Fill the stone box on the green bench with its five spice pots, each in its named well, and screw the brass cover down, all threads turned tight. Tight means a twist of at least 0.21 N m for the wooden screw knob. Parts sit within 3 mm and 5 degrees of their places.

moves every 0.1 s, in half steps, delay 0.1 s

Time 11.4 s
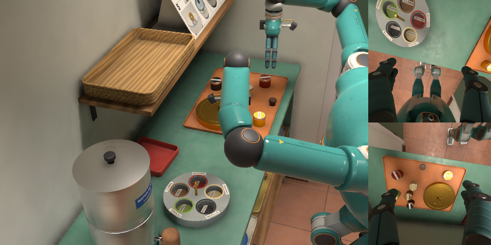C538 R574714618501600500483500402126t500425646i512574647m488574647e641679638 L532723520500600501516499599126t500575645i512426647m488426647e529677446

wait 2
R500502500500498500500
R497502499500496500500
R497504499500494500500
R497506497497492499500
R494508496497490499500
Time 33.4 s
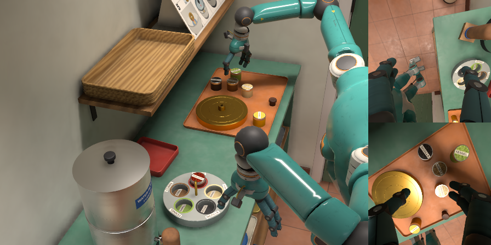C538 R546747652489599513577500564079t500452645i512547647m488547646e626681639 L531721433500600500416500555126t500575645i512426647m488426647e576678374

R502544536
R498530516
R498516505
R500506500
hold
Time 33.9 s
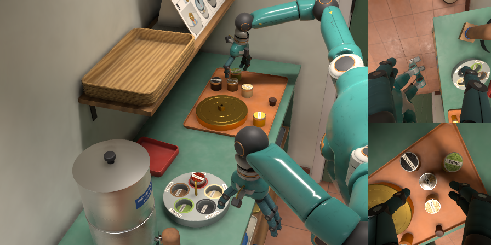C538 R546754657489599514577500564079t500452645i512547647m488547646e625682639 L531721433500600500416500555126t500575645i512426647m488426647e576678374

hold
hold
R493514503t500509500i500492500m500491500
R484532504t500512500i500488500m500488500
R484546504t500511500i500488500m500488500
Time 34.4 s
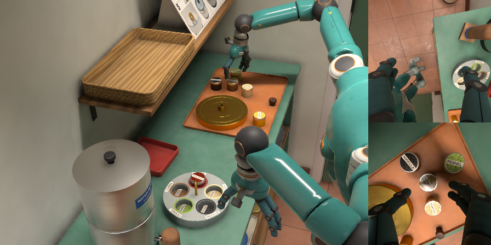C538 R545757658489598514577499564066t500458645i512541647m488541647e623683640 L531721433500600500416500555126t500575645i512426647m488426647e576678374

R489550505t500511500i500488500m500488500
R495542504t500501500i500499500m500499500
R498530501t500506499i500495499m500495499
R500514500t500505500i500495500m500495500
R500504500t500504500i500495500m500495500
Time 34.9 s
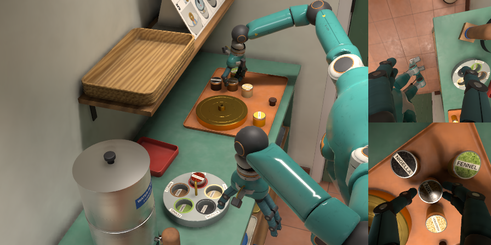C538 R543767658489599514577499564046t500468645i512531646m488531646e620686640 L531721433500600500416500555126t500575645i512426647m488426647e576678374

Rt500500501i500500501m500500501
Rt500506499i500497499m500496499
Rt500512497i500492498m500492498
Rt500515496i500489497m500489497
hold
Rt500515496i500488497m500487497
R499496498
R497482493
R492462481i500488498
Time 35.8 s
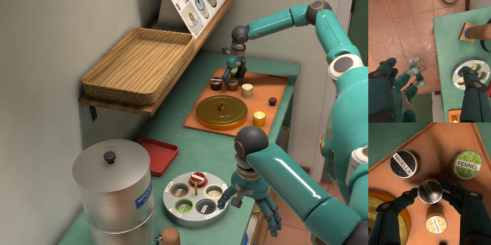C538 R543765658489598514577499564042t500471645i512529646m488529646e620686640 L531721433500600500416500555126t500575645i512426647m488426647e576678374

R485444458498496501500
R478432435500492500500
R470430415500486500500
R465436402500480500500
R463450394500476500500
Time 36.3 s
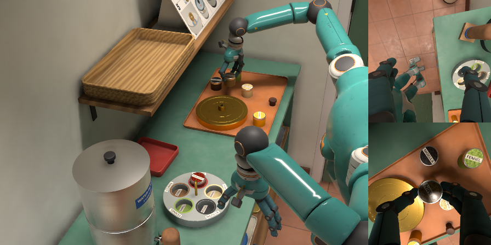C538 R537750642488598512571500570042t500471645i512529647m488529646e617684639 L531721433500600500416500555126t500575645i512426647m488426647e576678374

R462462390500474500500
R462474386500472500500
R461484382500468500500e430506483
R461492382499466498500
R461494384500466500500
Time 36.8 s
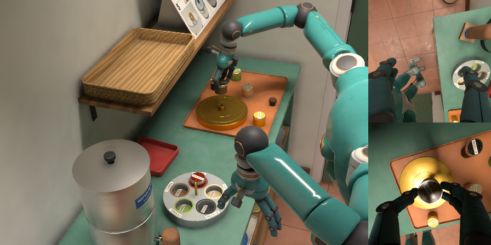C538 R525742610485598509550500587042t500471645i512529647m488529646e600687636 L531721433500600500416500555126t500575645i512426647m488426647e576678374

R461498382500466500500
R461498384500464500500
R460498385498464501500
R460496385498464501500e423504443
R460492385500464500500
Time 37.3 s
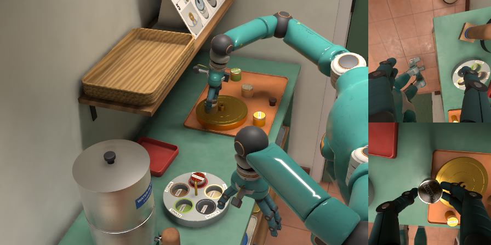C538 R514741578483599503518500598042t500471645i512529647m488529646e577690624 L531721433500600500416500555126t500575645i512426647m488426647e576678374

R461490382500464500500
R461492384500468500500
R459490383499468503500
R460494385501470502500
R461496382500472500500
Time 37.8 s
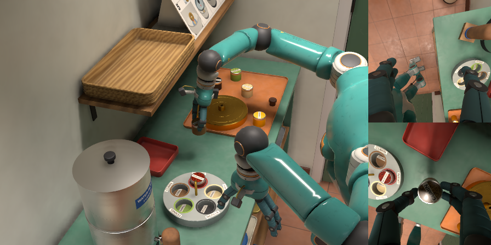C538 R502739546483598497486500599042t500471645i512529647m488529646e557691602 L531721433500600500416500555126t500575645i512426647m488426647e576678374

R460502380500474500500
R460512385499478503500
R462526390499482503500
R466540400498486501500
R472550421500492500500
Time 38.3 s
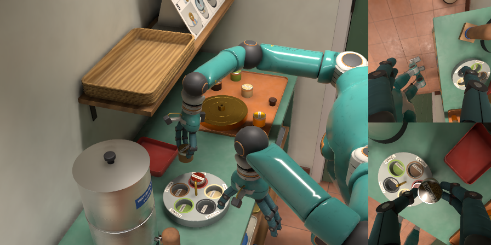C538 R491743514484599494465500594042t500471645i512529647m488529646e546694572 L531721433500600500416500555126t500575645i512426647m488426647e576678374

R480554446
R489548472499500503500
R495532489
R497516497
hold
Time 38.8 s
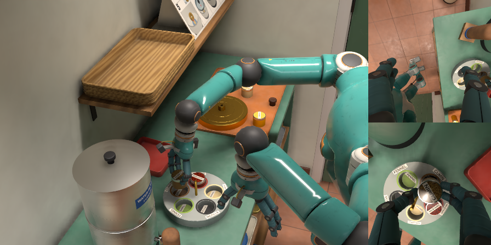C538 R487755503484598493462500593042t500471645i512529647m488529646e545699564 L531721433500600500416500555126t500575645i512426647m488426647e576678374

hold
hold
R501500502
hold
hold
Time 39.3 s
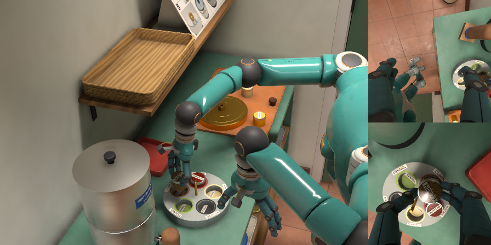C538 R487755504484598493463500593042t500471645i512529647m488529646e545700564 L531721433500600500416500555126t500575645i512426647m488426647e576678374

hold
R500506500
R501514502502500499500
R503524501
R500528500
R499530498
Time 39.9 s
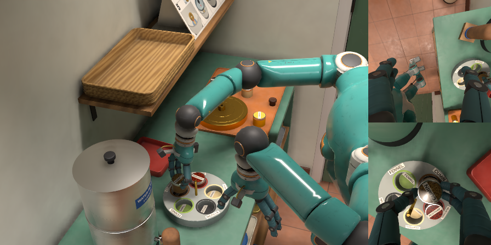C538 R487760504484599494463499593042t500471645i512529647m488529646e545702564 L531721433500600500416500555126t500575645i512426647m488426647e576678374

R500530500
R500526500
R500518500
R500510500
hold
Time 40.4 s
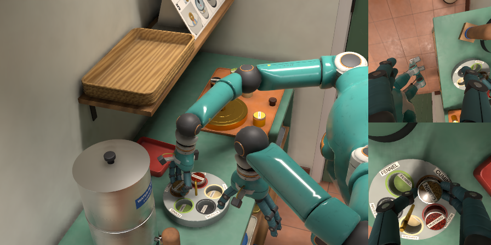C538 R487766504484599494463500593042t500471645i512529647m488529646e545705563 L531721433500600500416500555126t500575645i512426647m488426647e576678374

hold
R500500500t500508498i500495499m500494499
R500498500t500499500i500499500m500499500
Rt500498500i500501500m500501500
R501494502t500498500i500503500m500503500
R500480504t500497500i500504500m500504500
R499462513t500493500i500508500m500508500
R501442534500504500500t500485500i500515500m500515500
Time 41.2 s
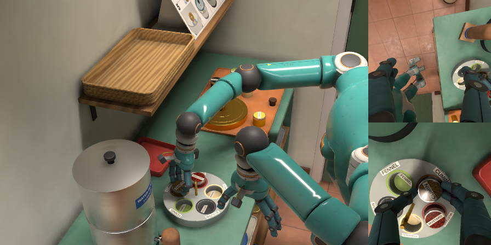C538 R487763504484599494463500593049t500466645i512532647m488533646e545703565 L531721433500600500416500555126t500575645i512426647m488426647e576678374

R506430558500508500500t500486500i500514500
R514436583498512501500m500509500
R525452600498516501500
R534464609500520500500
R538476610500524500500e537480602
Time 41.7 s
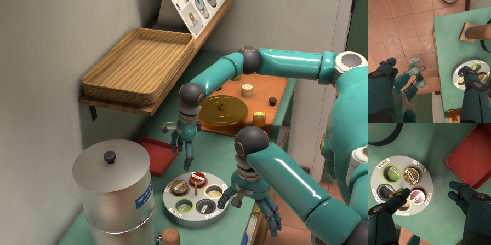C538 R491747525482598495473500596078t500452645i512547647m488547647e550695588 L531721433500600500416500555126t500575645i512426647m488426647e576678374

R543484610500526500500
R546488609500526500500
R547492610500530500500
R546494609500532500500
R546496609501532502500
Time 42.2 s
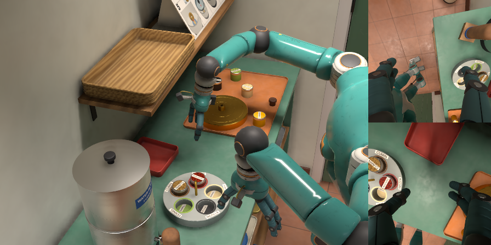C538 R504743556480598500499500600079t500452645i512547647m488547647e566692614 L531721433500600500416500555126t500575645i512426647m488426647e576678374

R546498607501532502500
R546498609500534500500
R544496609500534500500e582482557
R544496609501534502500e588478553
R544496609501534502500
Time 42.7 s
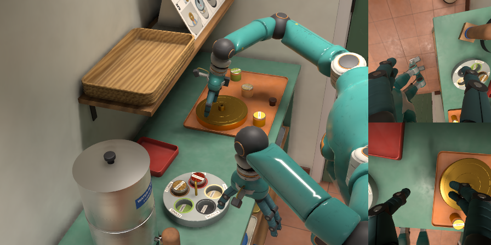C538 R519741589479598507534500594079t500452645i512547647m488547647e589688632 L531721433500600500416500555126t500575645i512426647m488426647e576678374

R544494609500534500500
R544492609501534502500
R544494607501534502500
R544492609503532501500
R544494609503530501500
